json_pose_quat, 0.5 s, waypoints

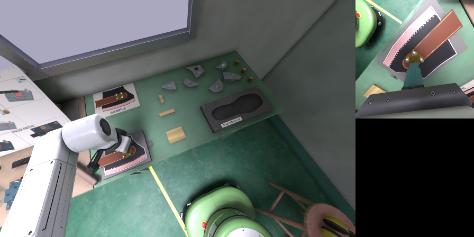R 652 337 53, 1 1 -100, 58 82 1, 0. Base. Head -22 67. Camera 495 173 553, 36 -15 -92, -38 -93 0
{"arm": {"position": [0.652, 0.337, 0.053], "rotation": [0.002, 0.302, 0.953, 0.003], "gripper": 0.000}, "base": [0.000, 0.000, 0.000], "head": [-0.385, 1.169]}

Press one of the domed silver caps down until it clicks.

{"arm": {"position": [0.651, 0.336, 0.052], "rotation": [0.002, 0.303, 0.953, 0.002]}, "head": [-0.384, 1.168]}
